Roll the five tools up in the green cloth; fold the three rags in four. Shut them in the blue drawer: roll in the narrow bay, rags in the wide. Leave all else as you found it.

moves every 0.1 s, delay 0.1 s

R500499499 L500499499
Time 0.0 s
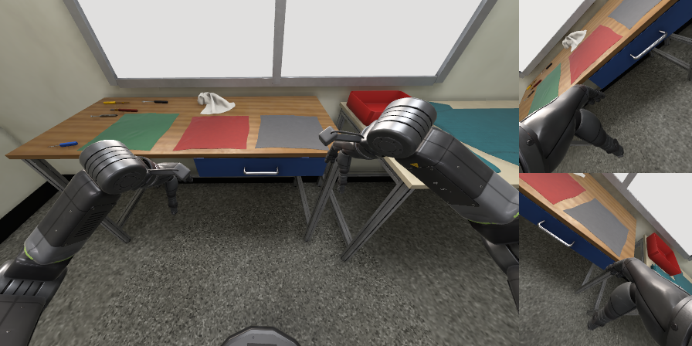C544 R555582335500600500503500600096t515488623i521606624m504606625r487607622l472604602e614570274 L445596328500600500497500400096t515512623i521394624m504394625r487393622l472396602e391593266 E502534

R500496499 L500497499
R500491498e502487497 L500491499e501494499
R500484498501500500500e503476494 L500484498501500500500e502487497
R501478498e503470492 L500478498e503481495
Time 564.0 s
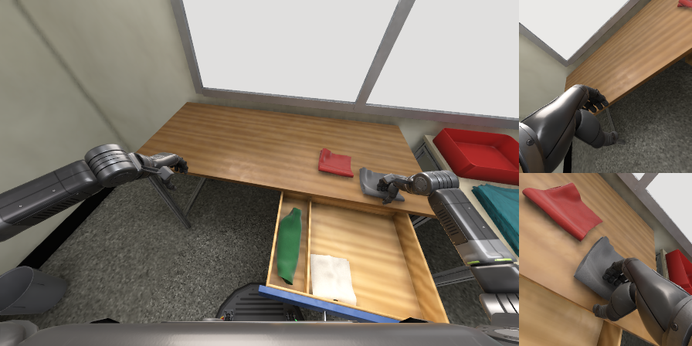C549 R627645343499600495522505597054t515512624i521581625m504582625r487582622l472584610e623599242 L434612339502600508479508403056t515489625i521418625m504417626r487417621l473415609e370568257 E500549

R499502484503500499500i500501501m500499500
R498503487506500499500
R498504490509500499500
R498504492511500498500
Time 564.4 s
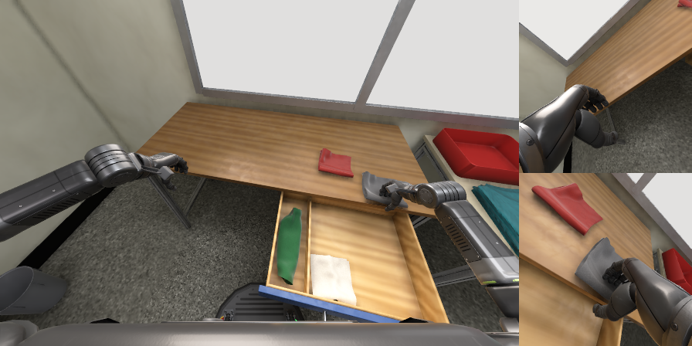C549 R627646338501600500522500597054t515512624i521582626m504581625r487582622l472584610e624599235 L434611339502600508479508403056t515489625i521418625m504417626r487417621l473415609e370568257 E500549

R498503493512500497500
R498503494512500497500
R498504495512500497500m501499500
R499504495513500497500
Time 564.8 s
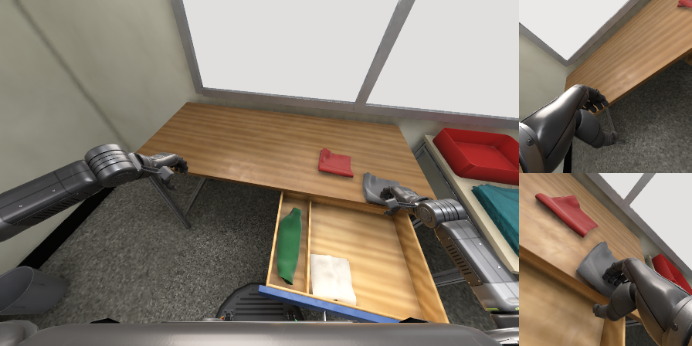C549 R626647335504598518522482596054t515512624i521582626m504581625r487582622l472584610e621603225 L434611339502600508479508403056t515489625i521418625m504417626r487417621l473415609e370568257 E500549

R499504495513500497500
R498505495512500497500
R498506496512500498500
R499507496512500498500m499500500
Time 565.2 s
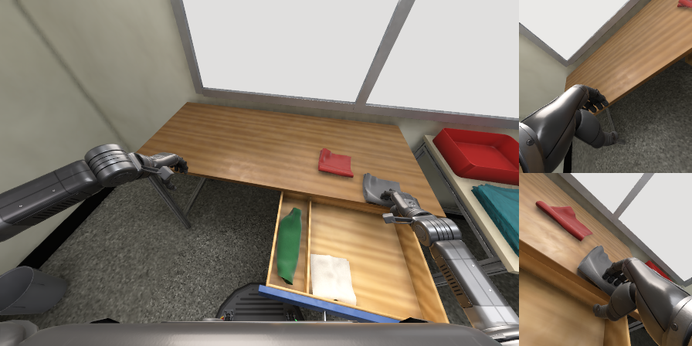C549 R626649334509593536520463591054t515512624i521582626m505581625r487582622l472584610e613609217 L434611339502600508479508403056t515489625i521418625m504417626r487417621l473415609e370568257 E500549

R499507496512500497500
R499508496512500497500i500499499
R499508496512500497500m500499500
R499508497512500497500
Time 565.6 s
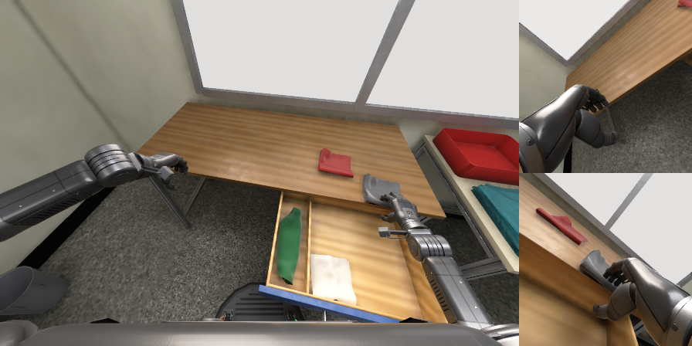C549 R626651333512584552518446582055t515512624i521583626m504583625r487582622l472584610e605614211 L434611339502600508479508403056t515489625i521418625m504417626r487417621l473415609e371568257 E500549

R500506497512500498500i500498500
R500505497512500498500m500497500
R499505497512500497500i500497500
R499506498512500497500
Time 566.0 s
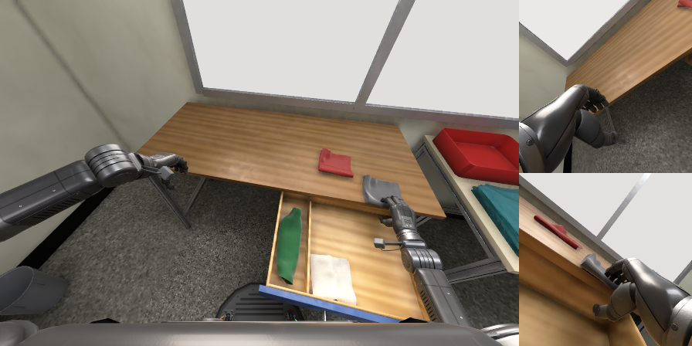C549 R625652332516571569515430569055t515512624i521582625m504582626r487582622l472584610e597619209 L434611339502600508479508403056t515489625i521418625m504417626r487417621l473415609e371568257 E500549

R499506499512500498500
R500507499512500498500m500497499
R500507499510500498500i500497500
R500507500508500498500
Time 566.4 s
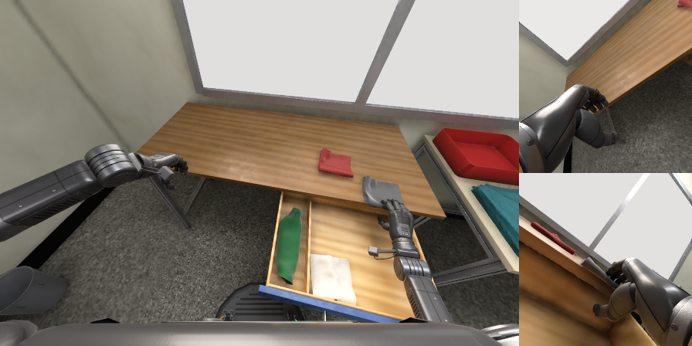C549 R625654331518558579513419557055t515512624i521582625m504582626r487582622l472584610e594621210 L434611339502600508479508403056t515489625i521418625m504417626r487417621l473415609e371568257 E500549

R500506500505500499500
R500505500503500500500
hold
Ri500496500
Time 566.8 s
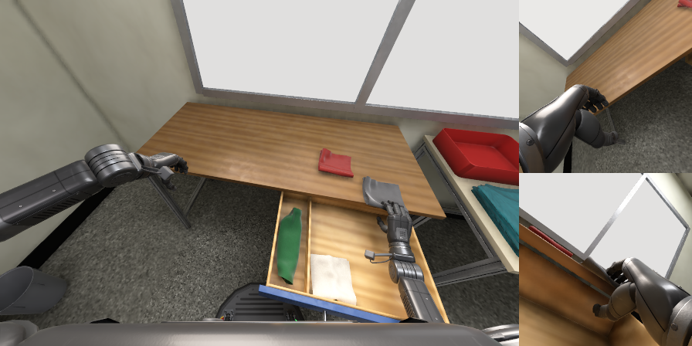C549 R625654331519550585511413548055t515512624i521582625m504583625r487582622l472584610e592622212 L434611339502600508479508403056t515489625i521418625m504417626r487417621l473415609e371568257 E500549

Rm501496499r501499499
Ri500495500m501495499
R500503500
R500503499m500495500
R499503498
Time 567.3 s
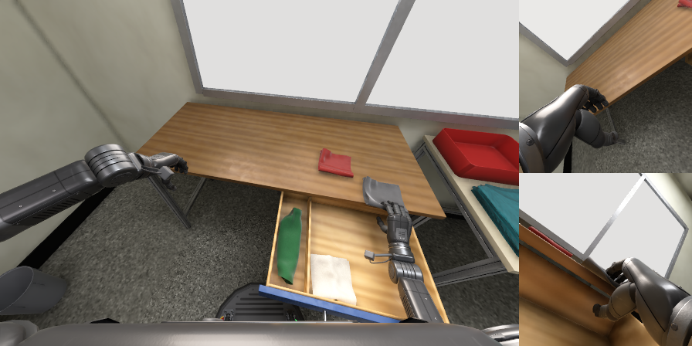C549 R625654331519549585511413548055t515512624i521582625m505582625r488582621l472584610e592622212 L434611339502600508479508403056t515489625i521418625m504417626r487417621l473415609e371568257 E500549

R499503497
R499504497i500495500
R500504498r499500501
hold
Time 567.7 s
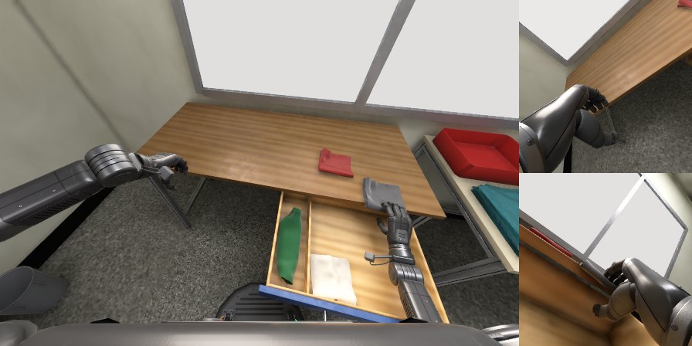C549 R625654330519549585511413548055t515512624i521582625m504582625r488582621l472584610e592622211 L434611339502600508479508403056t515489625i521418625m504417626r487417621l473415609e371568257 E500549

Ri499495500m500495499
hold
Ri499494500
R501502501t500504500i500498500m500498500r500495500l500497500
R501498501t500505500i501500500m500499500l500496500
R501495501498501500500m499500500r500495500
R501495502t500504500m500501500r500494499l500497500
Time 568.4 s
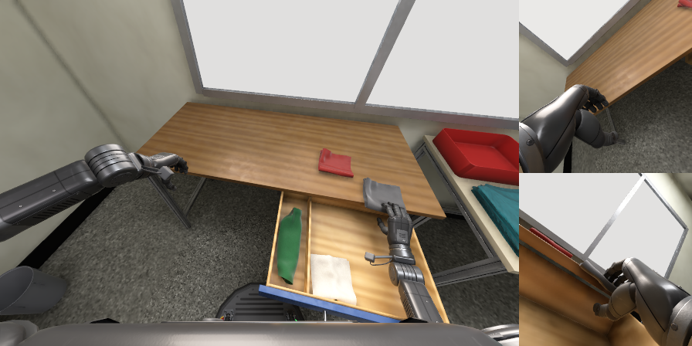C549 R625654329519550585511413548051t515515624i521581626m504581625r487579622l472581610e592622210 L434611339502600508479508403056t515489625i521418625m504417626r487417621l473415609e371568257 E500549

R501496503t500504500m500501500r500494499l500496500
R501496503t500504500i499500500r500494500
R501496503t500504500r500495500l500496500
R501496503t500504500r500495500l500496500
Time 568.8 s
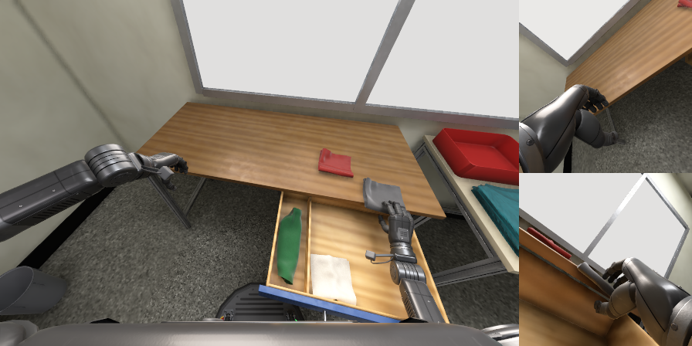C549 R625652330520551584511414549047t515520625i521582626m504582625r487572621l472577610e591622210 L434611339502600508479508403056t515489625i521418625m504417626r487417621l473415609e371568257 E500549

R501496503t500504500r500495500l500496500
R501496502t500504500r500495500l500496500
R501497502t500504500r500495500l500495500
R500497502t500504500r500495500l500495500
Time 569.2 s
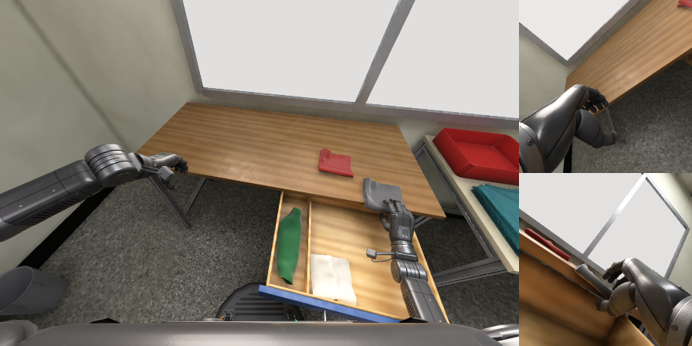C549 R625651331520551584511414549042t515524625i521582626m504582625r487565622l472572610e592622210 L434611339502600508479508403056t515489625i521418625m504417626r487417621l473415609e371568257 E500549

R500497502t500504500r500495500l500494500
R501497502t500504500r500495500l500494500
R501496502t500504500r500495500l501494500
R500495501t500504500r500495500l501494500
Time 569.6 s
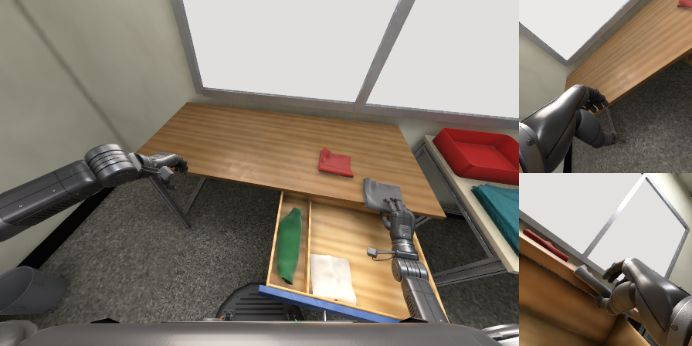C549 R625650331520551584511414549038t515529625i521582626m504582625r487559622l472565610e592622210 L434611339502600508479508403056t515489625i521418625m504417626r487417621l473415609e371568257 E500549

R499496500t499504500r500495500l500494500
R499497499t499504500r500494500l500494500
R500497499t500504500r500494500l500494500
Rt500505500r501494500l500494500
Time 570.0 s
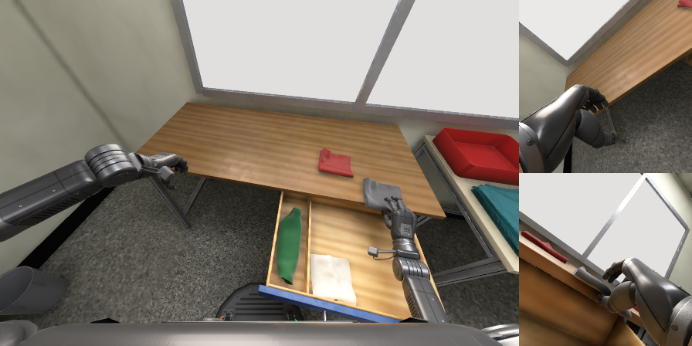C549 R625648331520551584511414549033t515534625i521582626m504582625r487552622l472557610e592621209 L434611339502600508479508403056t515489625i521418625m504417626r487417621l473415609e371568257 E500549

R500498501t500505500l500494499
R500499501t500505500l500495499
Rt500505500
Rt500507500
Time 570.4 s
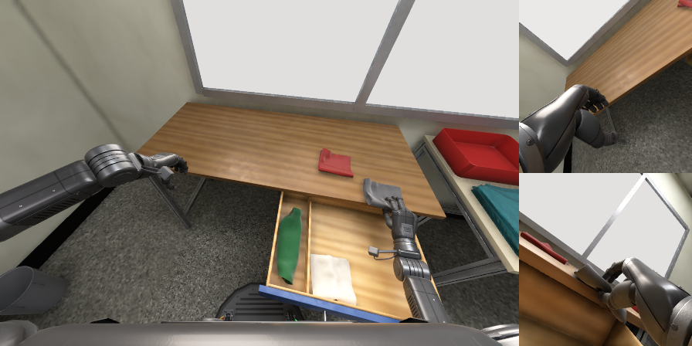C549 R625647331520551584511414549028t515539625i521582626m504582625r488548622l472550609e592621209 L434611339502600508479508403056t515489625i521418625m504417626r487417621l473415609e371568257 E500549

hold
Rt500505499
Rt500507498i500494500m500496500r499520501l498515502
Rt501514494i500490499m500494499r500526499l500527500
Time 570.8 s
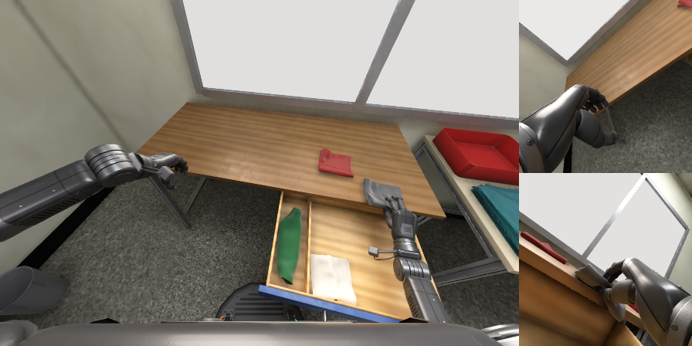C549 R625647331520551584511414549021t515546625i521581626m504582625r488548622l472549609e592621209 L434611339502600508479508403056t515489625i521418625m504417626r487417621l473415609e371568257 E500549

Rt502521491i500486498m500492499
Rt502518492i500489498m500493499r500508499l502511499
Rt501511495
Rt501511495i500492498m500495499
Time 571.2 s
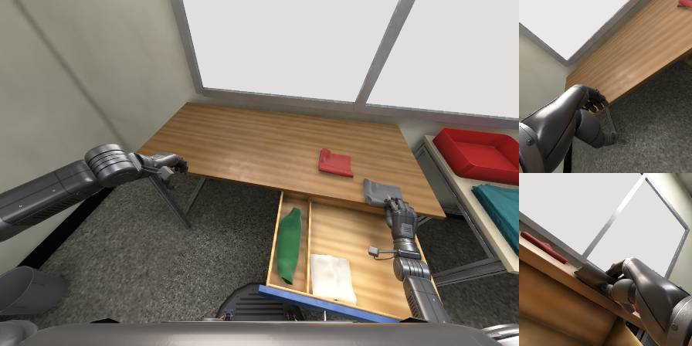C549 R625647331520551584511414549001t516558620i521573625m504575624r488573621l472574609e592621209 L434611339502600508479508403056t515489625i521418625m504417626r487417621l473415609e371568257 E500549

Rr500498500l500499500
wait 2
R500500501
R500501502
hold
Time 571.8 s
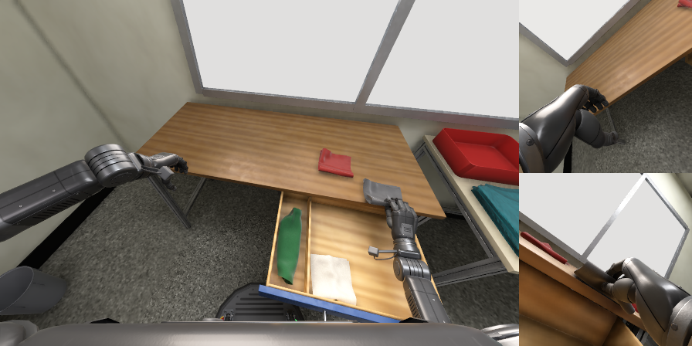C549 R625647332520551584511414549000t516559620i521574625m504574625r487571622l472573609e592621209 L434611339502600508479508403056t515489625i521418625m504417626r487417621l473415609e371568257 E500549

hold
hold
R500497499499499501500
R500494498498499501500
R500491497496500501500
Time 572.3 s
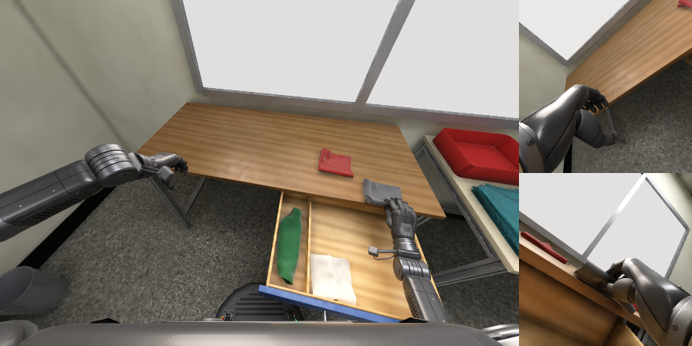C549 R625647331519552584511414550000t516559620i521574625m504574625r487571622l472573609e593621208 L434611339502600508479508403056t515489625i521418625m504417626r487417621l473415609e371568257 E500549

R499489496495500501500
R498486494495500501500
R498485492494499501500
R498485490493499502500
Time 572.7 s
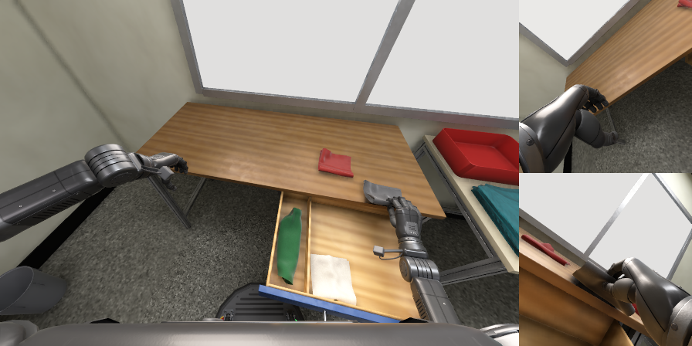C549 R624642329518558580513418556000t516559621i521574625m504574625r487571622l472573609e595618203 L434611339502600508479508403056t515489625i521418625m504417626r487417621l473415609e371568257 E500549

R497486488492500502500
R496488487492500502500
R496489486492500502500
R496491485492500502500
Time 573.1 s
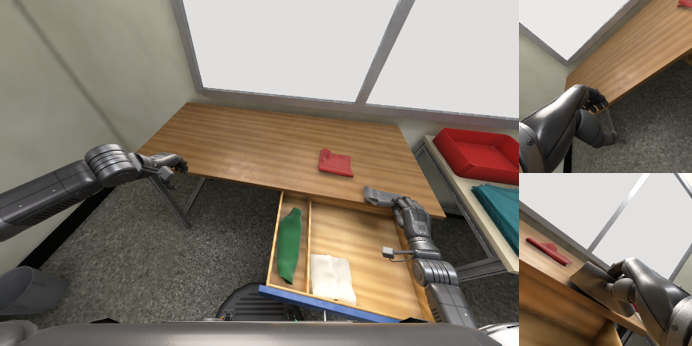C549 R623638324516566574514425564000t516559621i521574625m504574625r487571622l472573609e596614198 L434611339502600508479508403056t515489625i521418625m504417626r487417621l473415609e370568257 E500549

R496494485492500502500
R497497485492500501500
R496500485493500501500
R496503485493500502500
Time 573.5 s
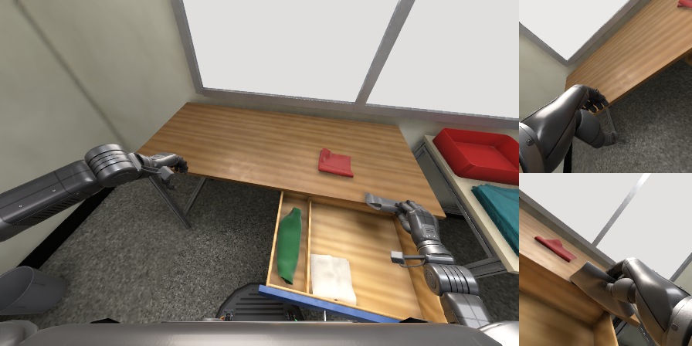C549 R622635317514574565516433573000t516559621i521574625m504574625r487571622l472573609e598609192 L434611339502600508479508403056t515489625i521418625m504417626r487417621l473415609e371568257 E500549

R496505485493500502500
R497505487494500501500
R498504490495500501500
R499503493496500501500
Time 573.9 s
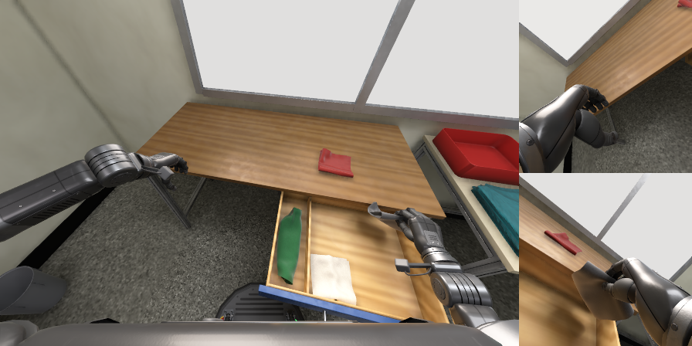C549 R620637310513581558518441579000t516559621i521573625m504574625r487571622l472573609e599605187 L434611339502600508479508403056t515489625i521418625m504417626r487417621l473415609e371568258 E500549

R499502495497500501500
hold
hold
hold
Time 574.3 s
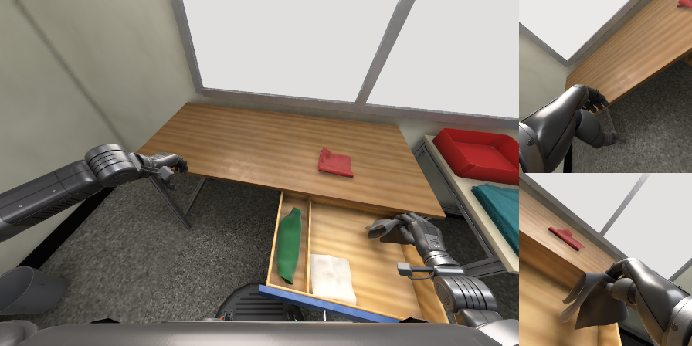C549 R619638307511583554519444581000t516558621i521573625m504574625r487570622l472573609e599603185 L434611339502600508479508403056t515489625i521418625m504417626r487417621l473415609e371568258 E500549

hold
hold
hold
hold
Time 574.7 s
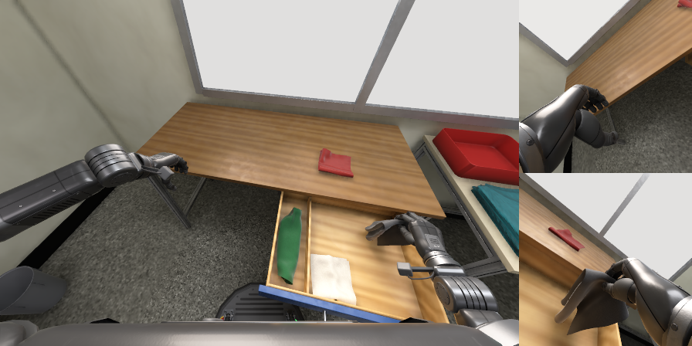C549 R619638307511583554518444581000t516558621i521573625m504574625r487570622l472573609e599603185 L434611339502600508479509403056t515489625i521418625m504417626r487417621l473415609e371568258 E500549

hold
hold
hold
hold
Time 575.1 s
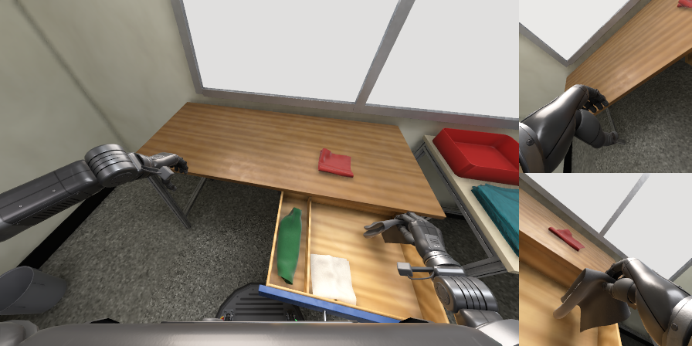C549 R619638307511583554518444581000t516558621i521573625m504574625r487570622l472573609e599603185 L434611339502600508479509403056t515489625i521418625m504417626r487417621l473415609e371568257 E500549

hold
hold
hold
hold
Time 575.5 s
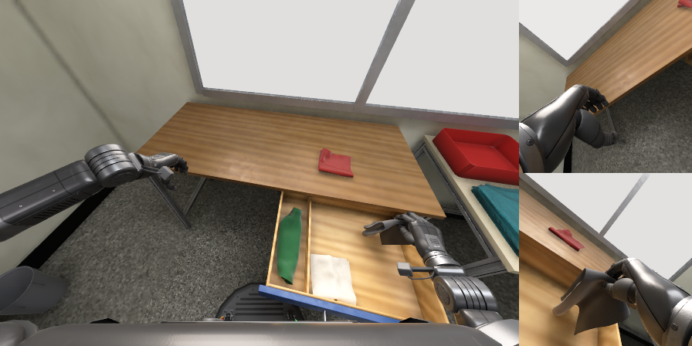C549 R619638307511583554518444581000t516558621i521573625m504574625r487570622l472573609e599603185 L434611339502600508479509403056t515489625i521418625m504417626r487417621l473415609e371568257 E500549

hold
hold
hold
hold
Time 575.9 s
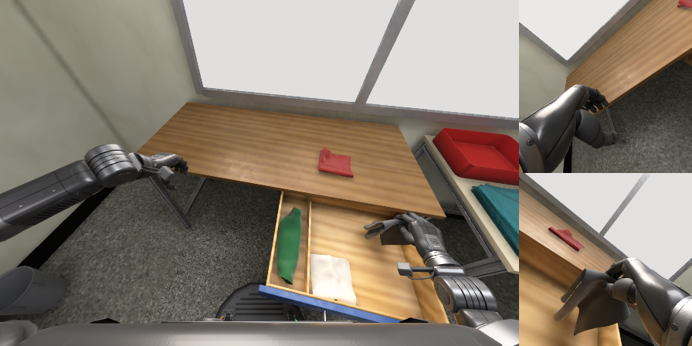C549 R619638307511583554518444581000t516558621i521573625m504574625r487570622l472573609e599603185 L434611339502600508479509403056t515489625i521418625m504417626r487417621l473415609e371568257 E500549

hold
hold
hold
hold
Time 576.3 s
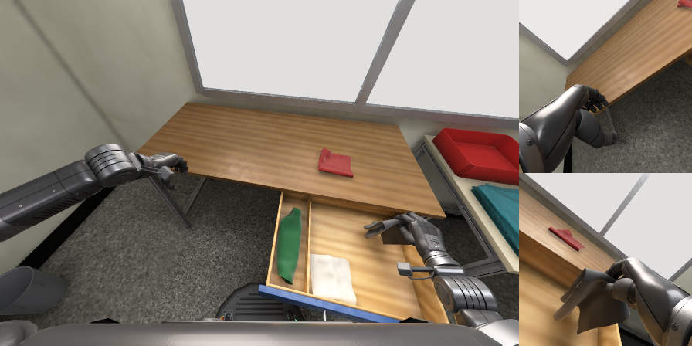C549 R619638307511583554518444581000t516559621i521573625m504574625r487570622l472573609e599603185 L434611339502600508479509403056t515489625i521418625m504417626r487417621l473415609e371568257 E500549

hold
hold
hold
hold
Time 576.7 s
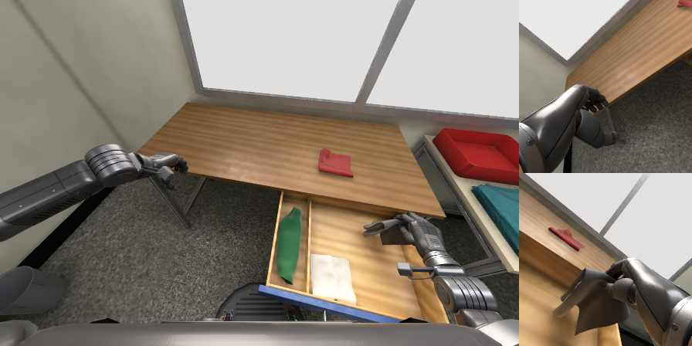C549 R619638307511583554518444581000t516559621i521573625m504574625r487570622l472573609e599603185 L434611339502600508479509403056t515489625i521418625m504417626r487417621l473415609e371568257 E500549

hold
hold
hold
hold
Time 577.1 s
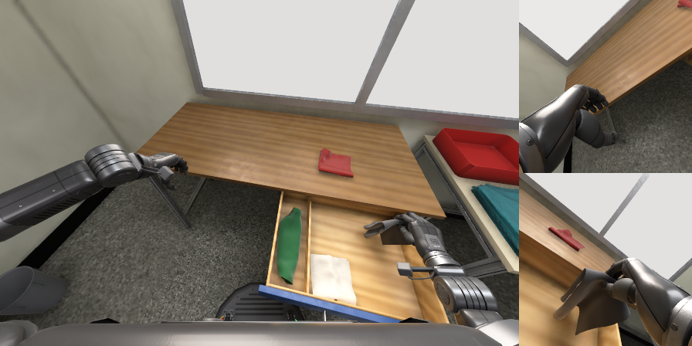C549 R619638307511583554518444581000t516558621i521573625m504574625r487570622l472573609e599603185 L434611339502600508479509403056t515489625i521418625m504417626r487417621l473415609e371568258 E500549

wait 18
R501502501
R502504500
R504507499499500500500
R505509498498500500500
R503511496497500500500
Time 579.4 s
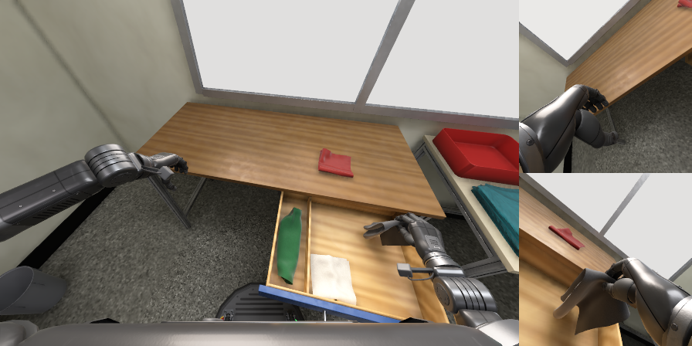C549 R620640307511583554519445581000t516558621i521573625m504574625r487570622l472573609e600603185 L434611339502600508479509403056t515489625i521418625m504417626r487417621l473415609e371568257 E500549

R501512493497500500500
R498510490497500500500
R495507488497500500500
R493505487497500500500
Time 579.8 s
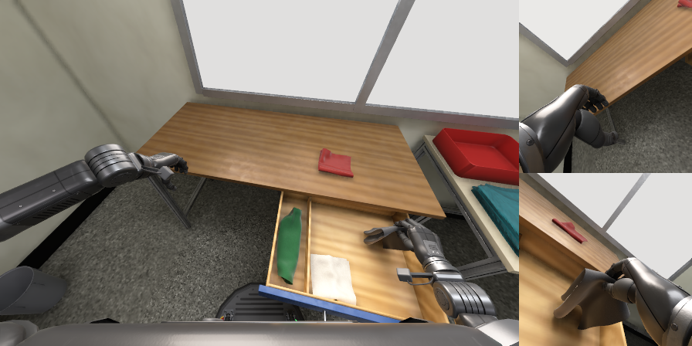C549 R620645303511586550518449584000t516558621i521573625m504574625r487570622l472573609e599601183 L434611339502600508479508403056t515489625i521418625m504417626r487417621l473415609e370568257 E500549

R493505486497500501500
R493505487497500501500
R493505488497500501500
R493507487497500501500
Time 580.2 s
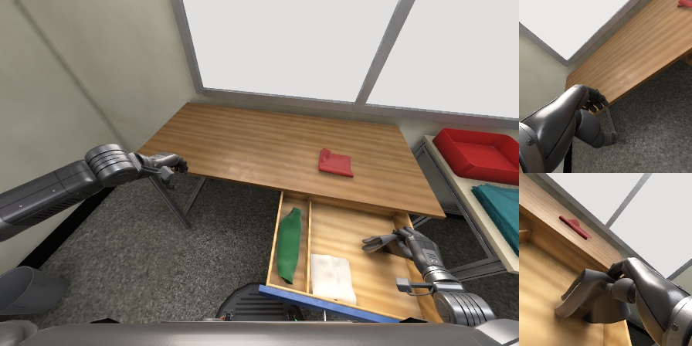C549 R618647297511588547519452585000t516558621i521573625m504574625r487570622l472573609e597599179 L434611339502600508479508403056t515489625i521418625m504417626r487417621l473415609e371568258 E500549

R493507487497500501500
R493508488496500501500
R493508488496499501500
R494509488496499501500
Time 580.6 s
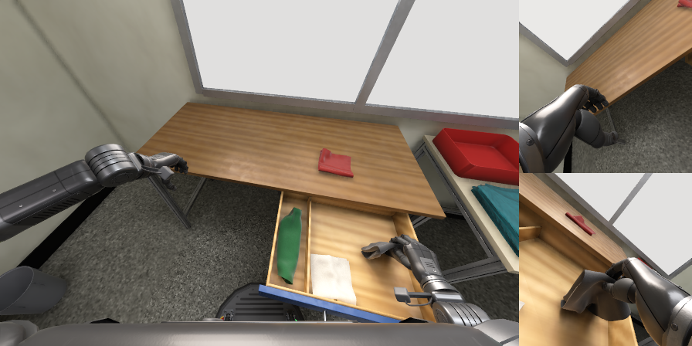C549 R614651291509590542520457588000t516558621i521573625m504574625r487570622l472573609e595596175 L434611339502600508479508403056t515489625i521418625m504417626r487417621l473415609e371568258 E500549

R494509489496500501500
R494509489495500501500i500491499
R495509488495500501500
R496509488494500501500
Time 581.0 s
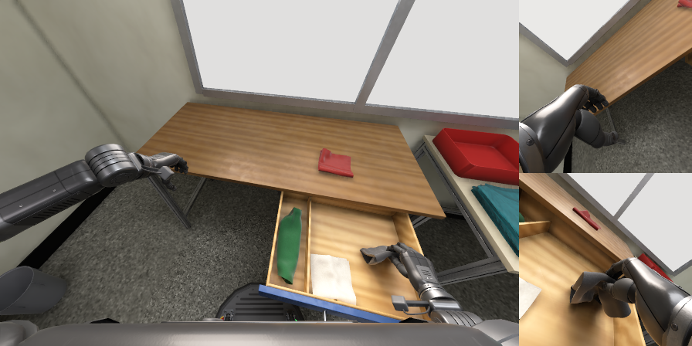C549 R612655286508592537520462590000t516558621i521573625m504574625r487570622l472573609e594595173 L434611339502600508479508403056t515489625i521418625m504417626r487417621l473415609e371568258 E500549

R496510489494500501500
R496510489493500501500i500491498
R497510489493500502500
R498510489494500502500
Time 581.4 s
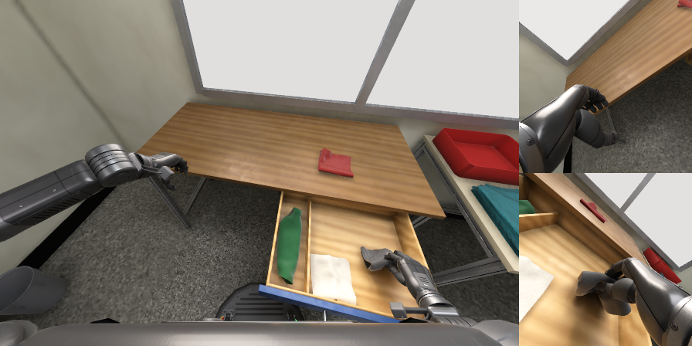C549 R610659280507595529520470593000t516558621i521573625m504574624r487570622l472573609e593593172 L434611339502600508479508403056t515489625i521418625m504417626r487417621l473415609e371568258 E500549

R498510489493500501500
R498510489492500502500
R498509489491500502500
R499510488491500502500
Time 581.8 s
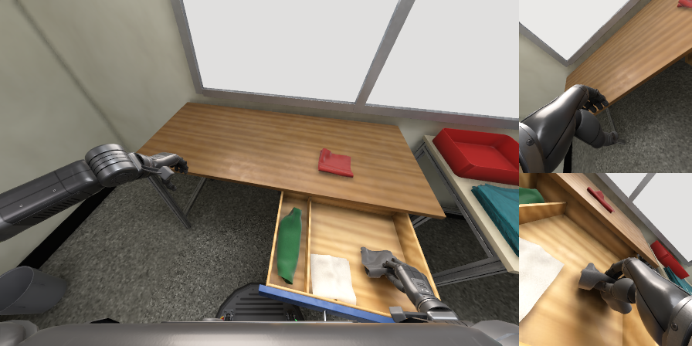C549 R609664275504598519521481596000t516558621i521573625m504574624r487570622l472573609e595591171 L434611339502600508479509403056t515489625i521418625m504417626r487417621l473415609e371568258 E500549

R499509489491500502500
R500508490491500502500
R500507492493500502500
R500505494494500501500
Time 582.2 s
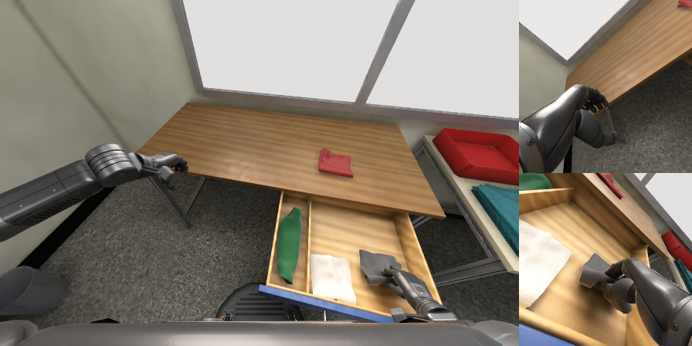C549 R608668269501600506521494597000t516558621i521573625m504574624r487571622l472573609e599588172 L434611339502600508479508403056t515489625i521418625m504417626r487417621l473415609e371568258 E500549

R500503496496500501500
hold
hold
R500500501
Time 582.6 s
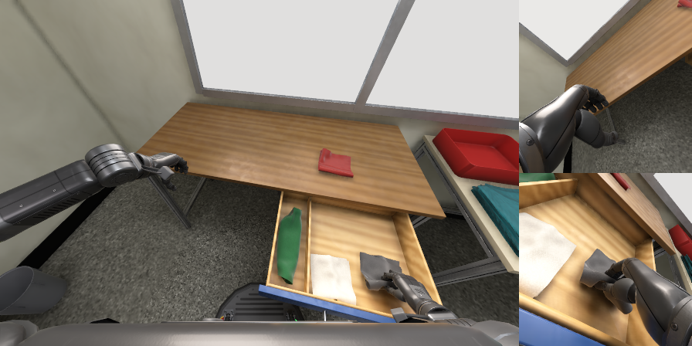C549 R608669267500600500521500598000t516558621i521573625m504574624r487571622l472573609e600587173 L434611339502600508479508403056t515489625i521418625m504417626r487417621l473415609e371568258 E500549

hold
Rt501510495
Rt500500499i500493499m500496500
Rt499480504i500496500m500497501r500501500
Rt499467504i500498501m500498501l501501500
Rt499470502i500501500
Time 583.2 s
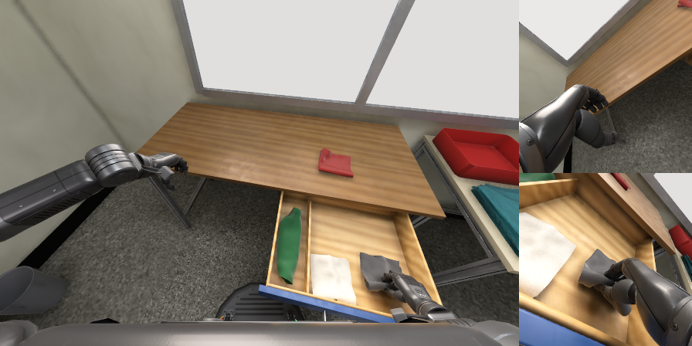C549 R608670267500600500521500598007t516548623i521569625m504571625r487571622l472573609e600587173 L434611339502600508479508403056t515489625i521418625m504417626r487417621l473415609e371568258 E500549

Rt499480500i500502500
hold
Rt500497500
hold
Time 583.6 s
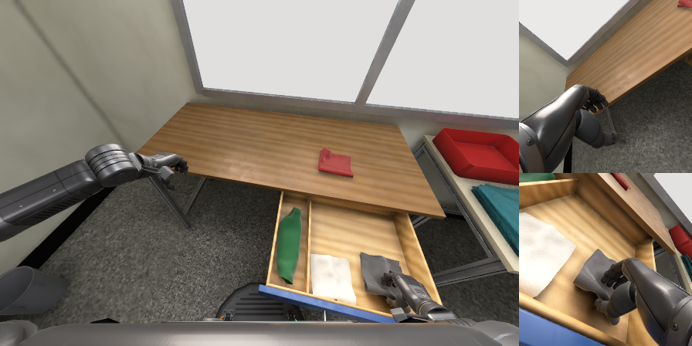C549 R608669267500600500521500598034t515522624i521571625m504571626r487571622l473574609e600587173 L434611339502600508479508403056t515489625i521418625m504417626r487417621l473415609e371568258 E500549

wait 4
R500498500497500500500
R499497499495500500500
R499497498494500501500
R499498498494500501500
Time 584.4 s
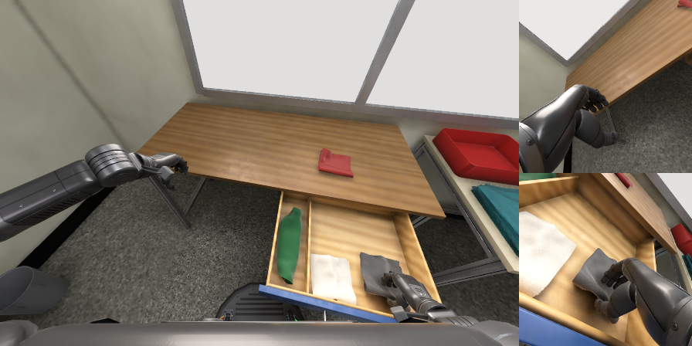C549 R608669266500600497521503598034t515522624i521571625m504571626r487571622l473574609e601587173 L434611339502600508479508403056t515489625i521418625m504417626r487417621l473415609e371568258 E500549

R500498498494500501500
R500497499495501501500
R499497498495501501500
R498497498494500502500e503501503
